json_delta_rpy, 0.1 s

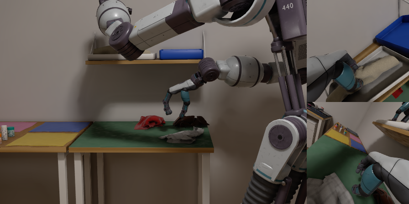R 550 -104 866, 17 4 -98, 94 29 18, 45, tips 21 25 154, 30 90 155, 6 90 154. L 876 -75 1144, 1 0 -100, -54 84 -1, 11, tips 23 -36 154, 30 -71 155, 5 -65 157. Base. Camera -784 1398 1202, 69 -71 -14, -72 -70 -1

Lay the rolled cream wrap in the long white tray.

{"right": {"grip": 0.37}, "left": {"position": {"x": 0.9, "y": -0.8, "z": -2.2}, "grip": 0.00}}
